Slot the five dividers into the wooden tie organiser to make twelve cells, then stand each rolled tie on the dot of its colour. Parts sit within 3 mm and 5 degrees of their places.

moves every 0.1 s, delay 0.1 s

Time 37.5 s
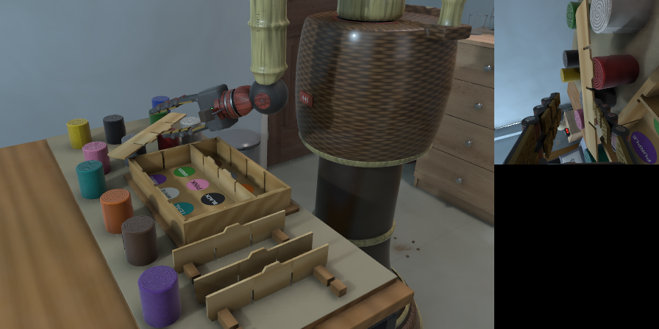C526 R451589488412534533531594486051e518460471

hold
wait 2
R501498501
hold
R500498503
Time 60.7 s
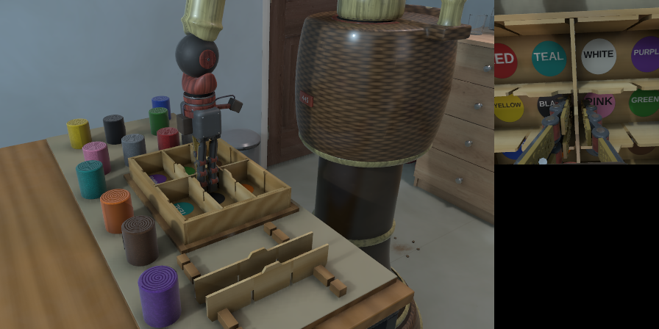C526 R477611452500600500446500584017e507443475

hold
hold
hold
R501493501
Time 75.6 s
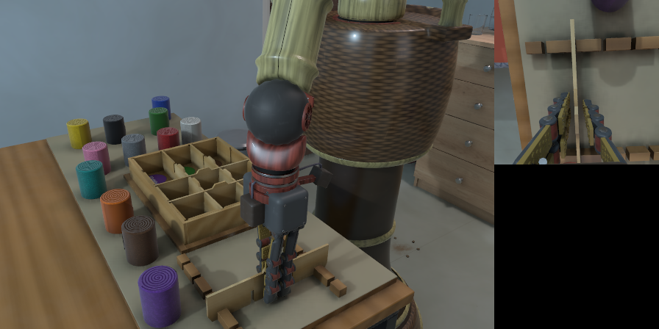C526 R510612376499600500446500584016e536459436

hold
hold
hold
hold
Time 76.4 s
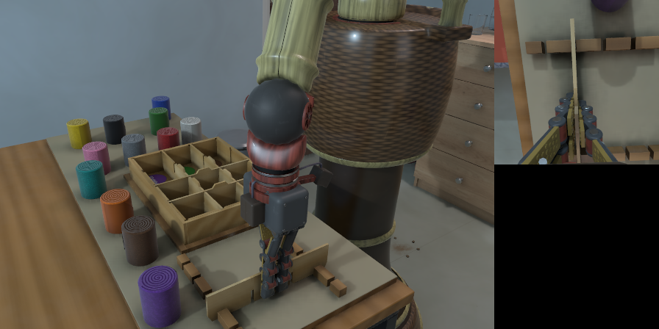C526 R511611376499600500446500584003e536459436

R499476505
R496469511
R490468524500500500500
R485472537
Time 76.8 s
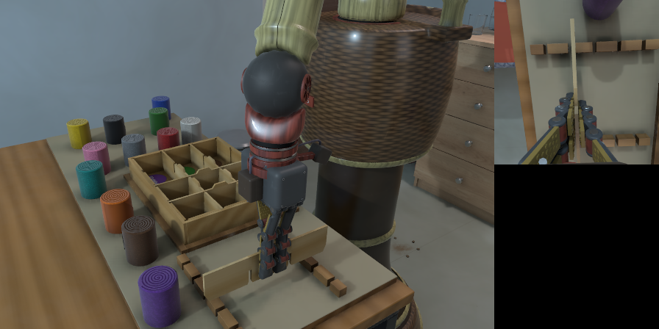C526 R509602378499600499446500584003e537452439

R481479546
R479485548
R479491550
R479494550
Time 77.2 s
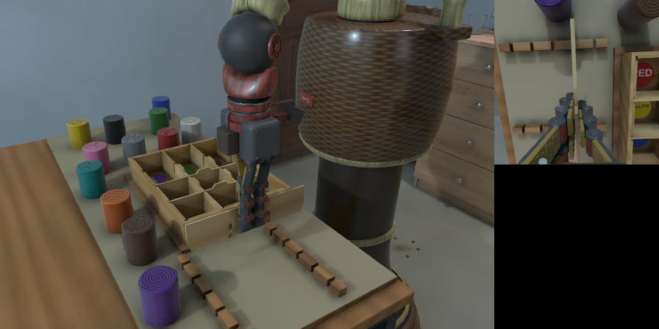C526 R500594397500600499446501584003e532440450

R479496551
R479496550
R479496550
R479496551
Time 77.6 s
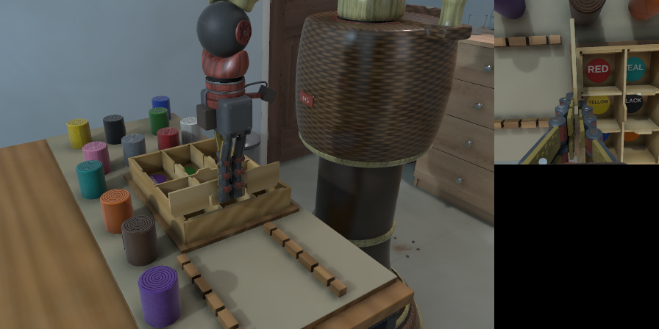C526 R491593417500600499446501584003e525434460

R478496551
R478497551
R478496550
R479497550
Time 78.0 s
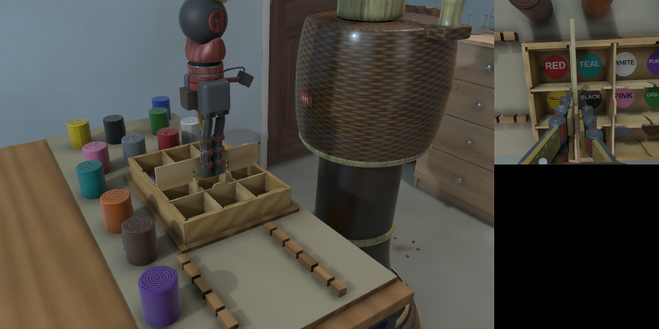C526 R481592438500600499446501584003e518430472

R478497550
R479499550
R481501545
R484503538
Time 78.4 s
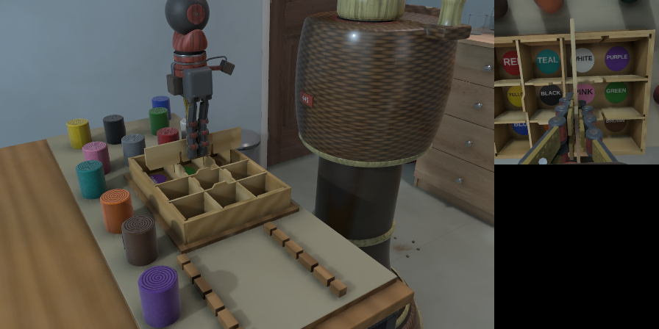C526 R472592459500600499446501584003e512428484

R489505526
R494505514
R498503506
hold
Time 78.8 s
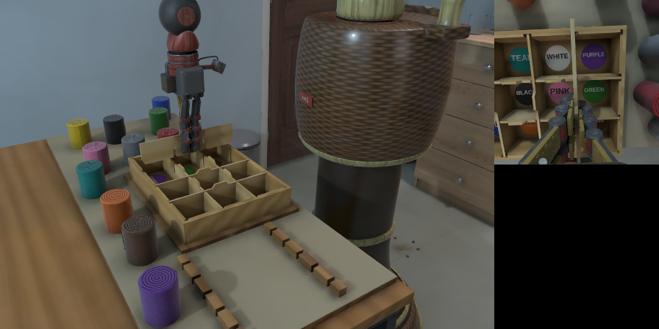C526 R467594468500600500446500584003e507430490

hold
hold
R500503501
R499508500
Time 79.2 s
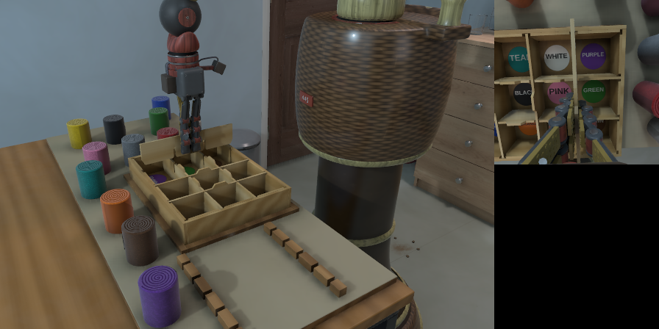C526 R467595468499600500446500584003e507430490

R500512500
R500512501
R501515502
R501517501
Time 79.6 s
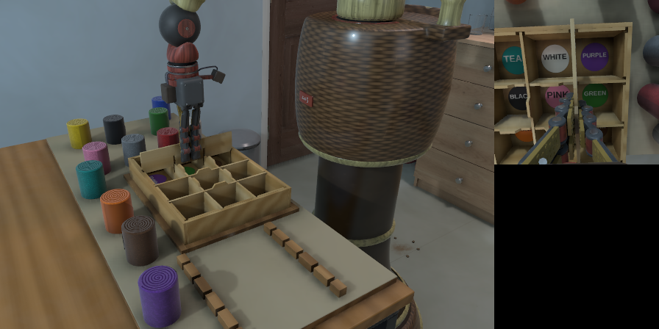C526 R467600468499600500446500584003e505434489

R501519501
R501519501
R500515501
R500508501
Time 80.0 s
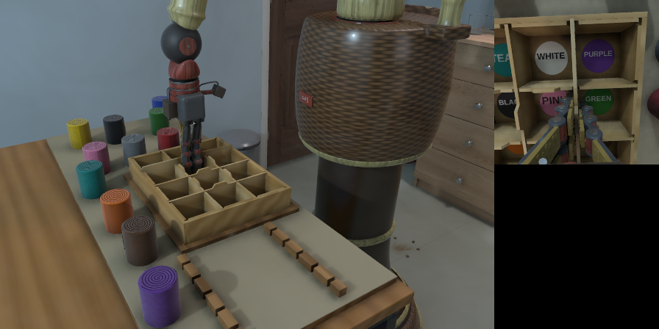C526 R467609468500600500446500584003e502441487

R501503501
hold
R500499501
hold
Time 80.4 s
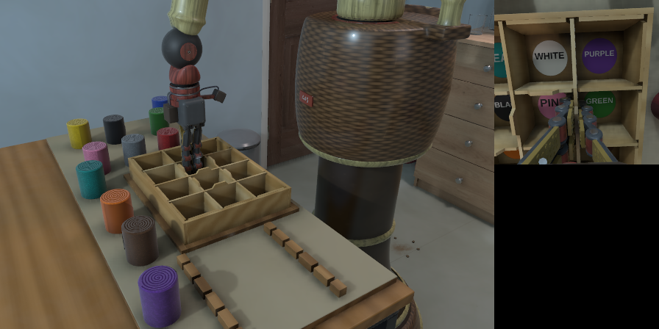C526 R467611468499600500446500584003e501443486

R500499501500500500516
hold
hold
hold
hold
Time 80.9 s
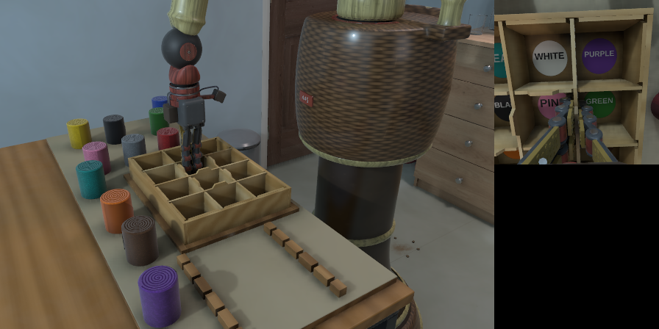C526 R467611468499600500446500584005e501443486

hold
hold
hold
hold
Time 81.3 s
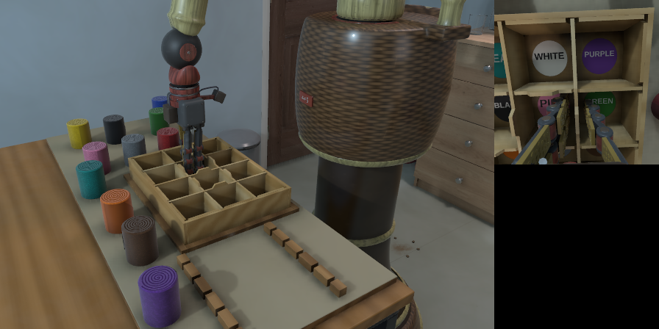C526 R467611468499600500446500584022e501444486

hold
hold
hold
hold
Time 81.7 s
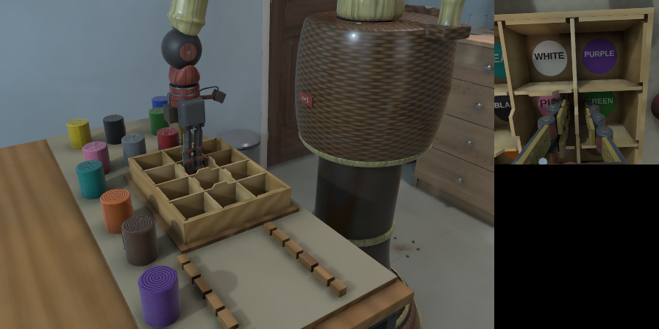C526 R467611468499600500446500584022e501444486

hold
hold
hold
R500493501500500500540
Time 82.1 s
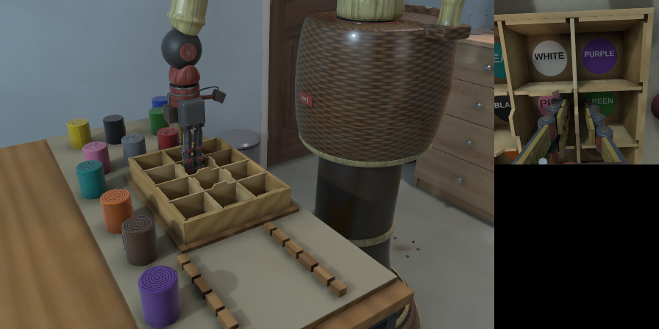C526 R467611468499600500446500584022e501444486

R500486501500500500540
R500474501499500501540e510483506
R502465502499500500540e515477508
R501455501500500500540
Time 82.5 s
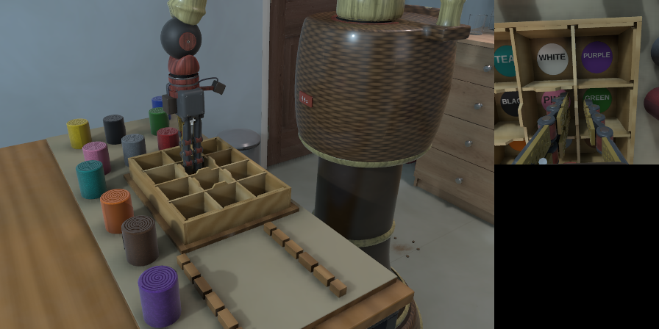C526 R467604468499600499446500584023e503439488

R500451499500500499540
R498457490500501499540
R496468479500502499533
R493482465501502500500
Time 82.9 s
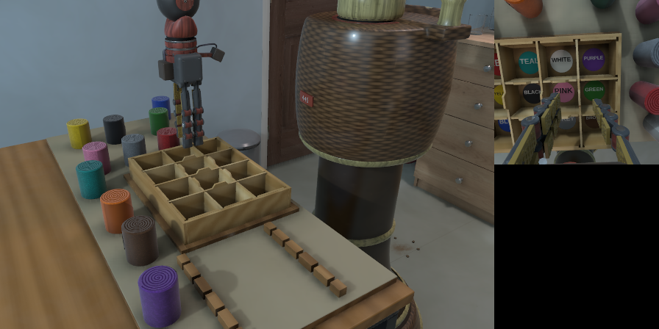C526 R466586465499600499447500585055e511426491

R491492455501502500500
R491499449500503499500
R490502449499503500500
R490502450499503500500
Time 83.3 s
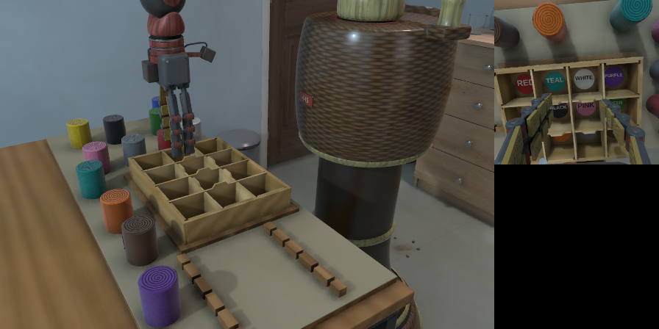C526 R463583445499600500450499587074e512427482

R490502450499503500500
R491502449499502500500
R491503449499502500500
R490503449499503501500
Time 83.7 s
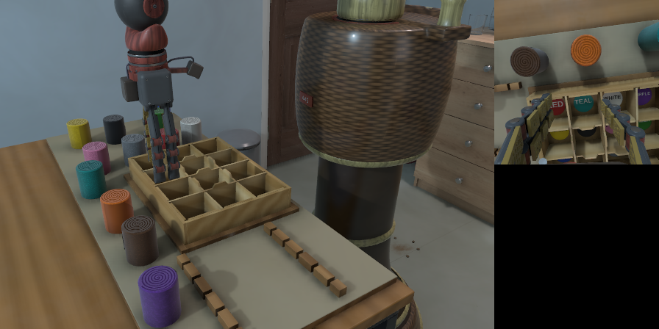C526 R459585423500600501453499588074e511435471

R490505451499503501500
R492506456499502500500
R493508464499502500500
R495508477
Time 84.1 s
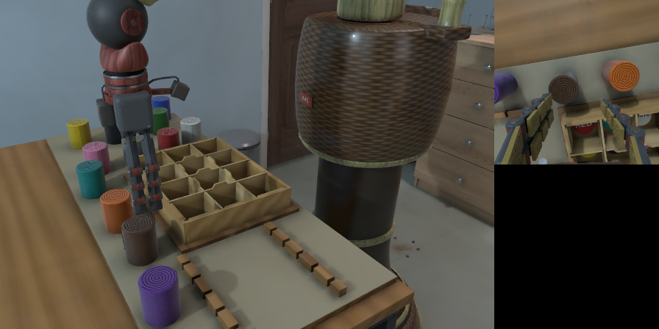C526 R456588403500600501457499590074e510445459

R498507489
R500503497
hold
hold
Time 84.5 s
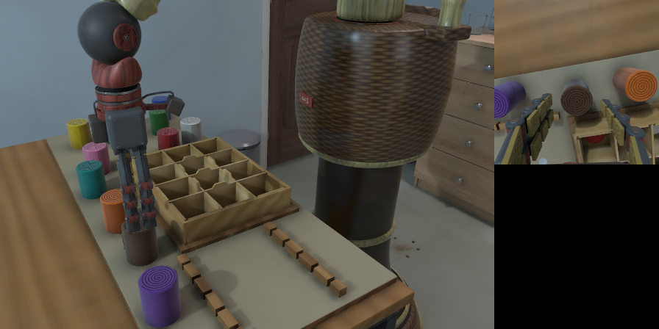C526 R455591398500600500458499591074e509451456

hold
R500504501
R500510501
R501514502
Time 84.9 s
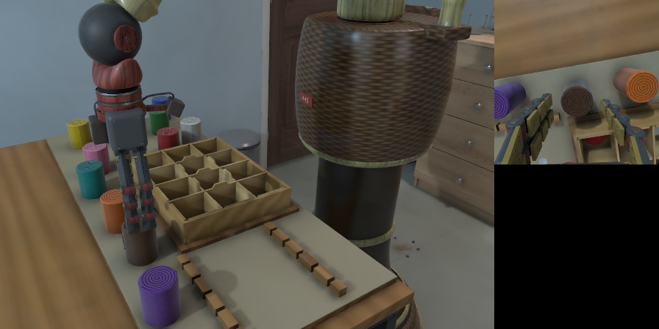C526 R455593398499600500458500591074e509452455

R501512502
R501507502
hold
hold
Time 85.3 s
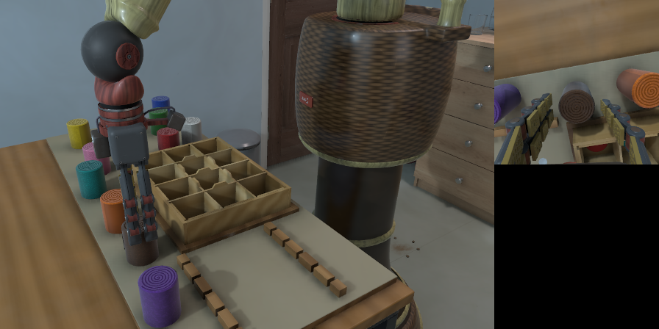C526 R454598398499600500458500591075e508456455

hold
R501498502499500500477
hold
hold
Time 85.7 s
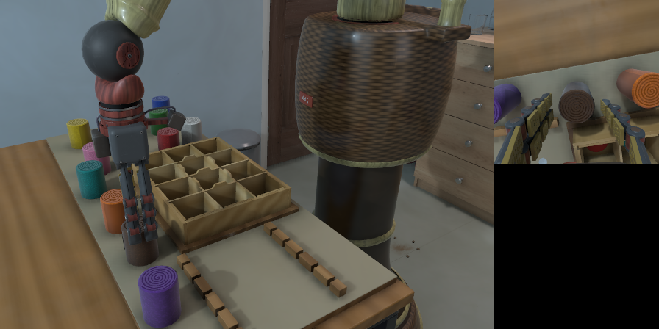C526 R454597398499600499458500591074e508456455

hold
hold
hold
hold
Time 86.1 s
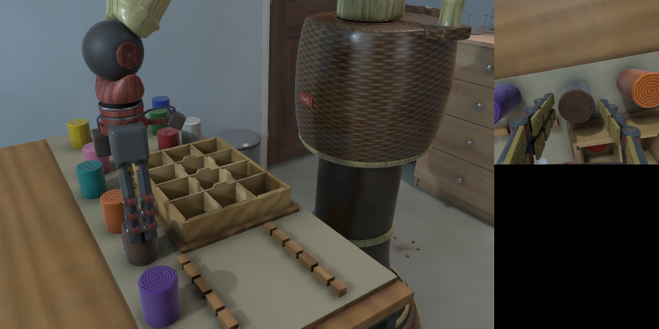C526 R454597398499600499458500591064e508455455

hold
hold
hold
R500497501500500500495
R501492501
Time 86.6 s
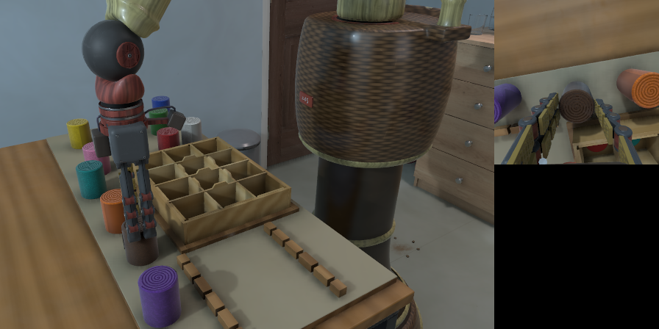C526 R455597398499600499458500591055e508455455

R501486502
R502474506
R504465513500501500500
R507461525
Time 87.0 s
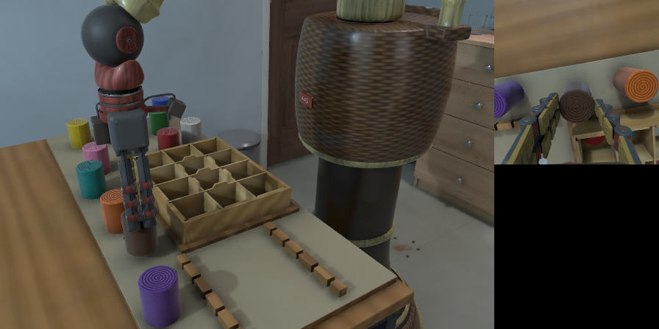C526 R455591399499600499458500591054e509451456

R511465537501502500500
R513473546
R514482551501502499500
R515490553501502499500
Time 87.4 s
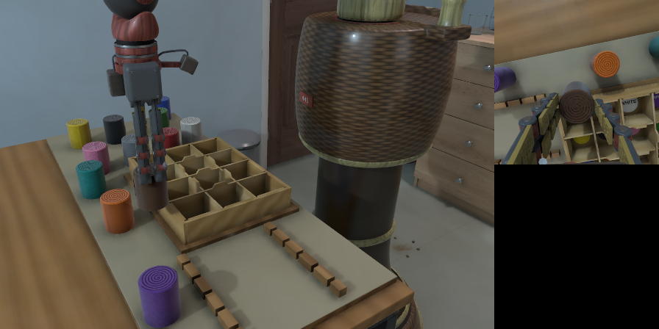C526 R459578415498600499460500592054e513435465

R515494553501503499500
R516496554
R516498554500502500500
R516498554500503500500
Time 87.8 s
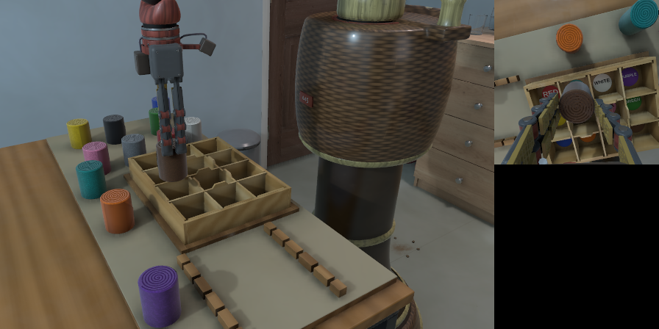C526 R465576437499600499463500593054e516425477

R516498554
R516498553501502499500
R515499553501502500500
R515500553501503500500
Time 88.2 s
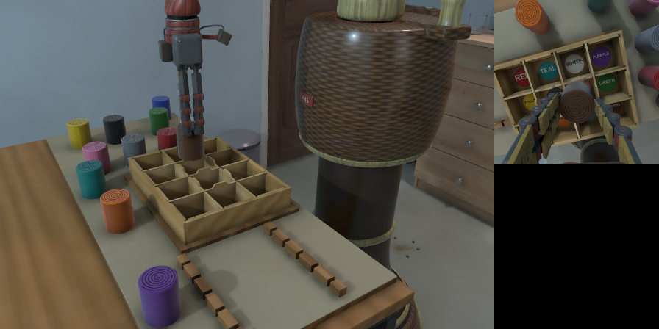C526 R471576459499600499466501594054e518418489

R516501553
R514502548501502500500
R512503541501502500500
R508504528
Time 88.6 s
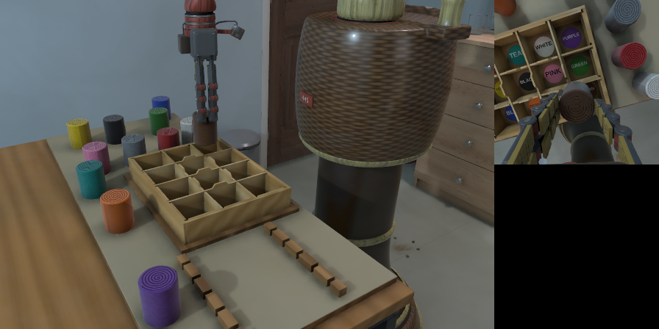C526 R476577480499600499469501595054e520414500

R505505516
R501503506
hold
hold
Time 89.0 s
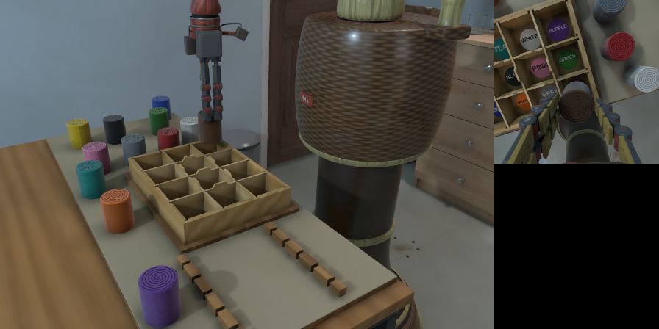C526 R477579486499600500470500595054e519415503

hold
R501504501
R501511501
R500522501
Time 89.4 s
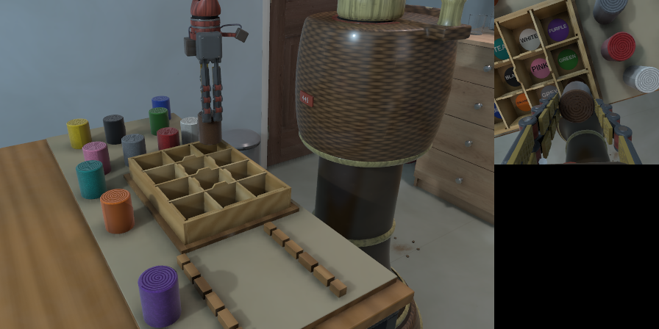C526 R478581486499600500470500595054e518415503

R499529501
R501530501
R501524501
R501515501
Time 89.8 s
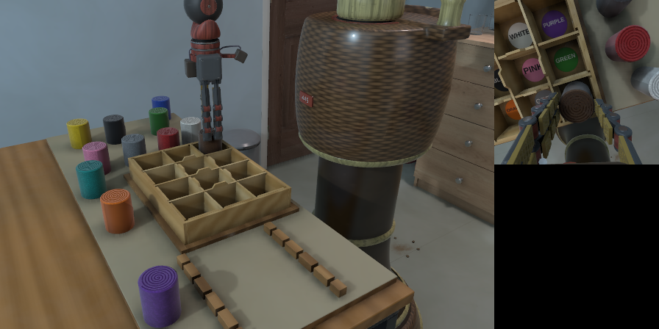C526 R477593485500600500470500595054e512424500

R501507501
R501502501
hold
hold
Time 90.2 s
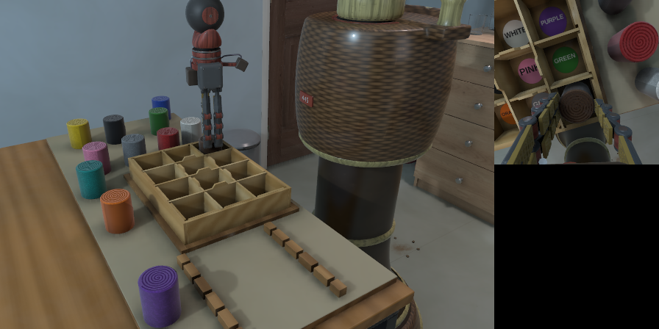C526 R477596486499600500470500595054e509428499

R501500501500500500520
hold
hold
hold
hold
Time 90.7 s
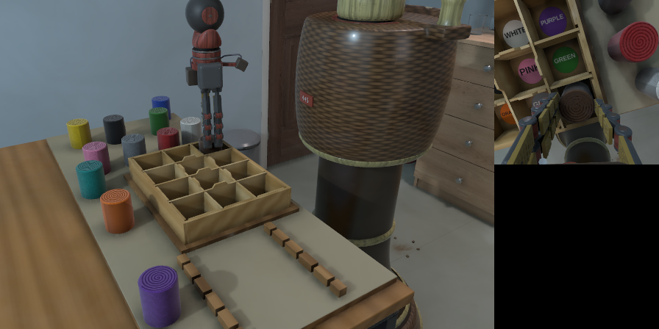C526 R477596486499600500470500595055e509428499

hold
hold
hold
hold
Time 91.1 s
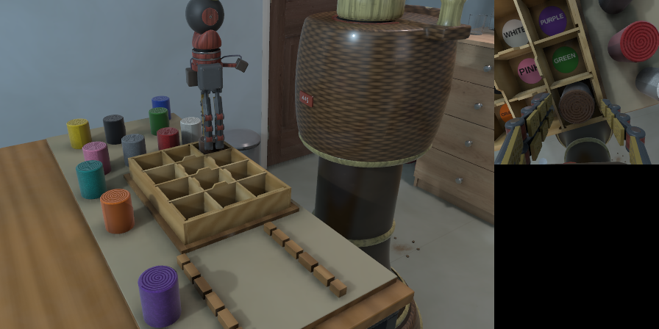C526 R478597486499600500470500595075e509428499

R500498501
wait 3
R501493501
R499487501
R492480502500501500500
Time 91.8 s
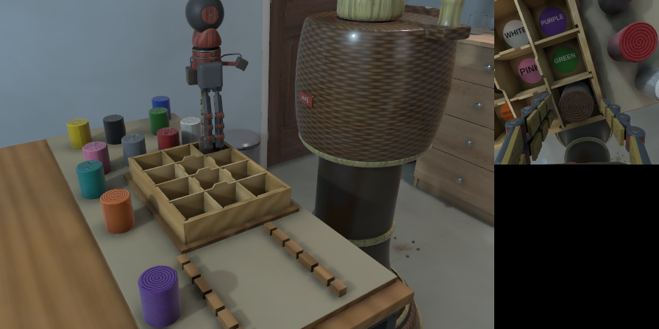C526 R477595485499600500470500595075e510427499

R483479504500502500500
R467484505500503500500
R455493506500503500500
R447498507500504500500
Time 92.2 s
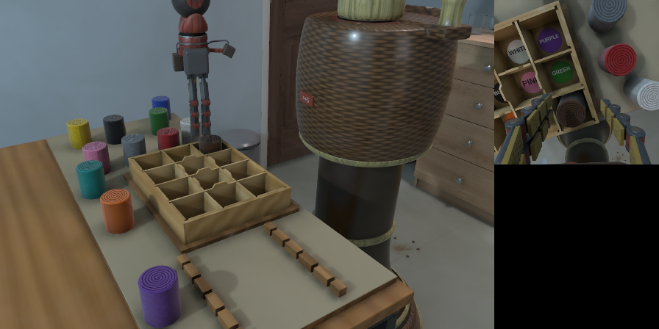C526 R468588487499600500473500596075e510423502

R446499507500504500500
R446498507500504500500
R448498507500504501500
R454500507500504501500
